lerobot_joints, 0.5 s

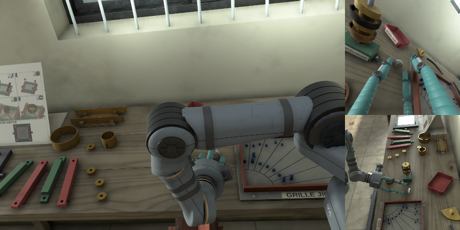R joints 52 -58 81 115 -107 80 -86, 381 -376 875, -11 -94 -34, -20 -31 93, 58. Torso joints 821. Camera 349 396 1626, 14 -79 -60, -99 -7 -13
{"j1.pos": 52.4, "j2.pos": -58.0, "j3.pos": 81.2, "j4.pos": 115.0, "j5.pos": -106.8, "j6.pos": 80.1, "j7.pos": -86.4, "grip.pos": 46, "t1.pos": 821.0}

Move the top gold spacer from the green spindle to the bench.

{"j1.pos": 65.4, "j2.pos": -65.1, "j3.pos": 64.2, "j4.pos": 122.0, "j5.pos": -104.6, "j6.pos": 61.9, "j7.pos": -62.5, "grip.pos": 45, "t1.pos": 821.5}
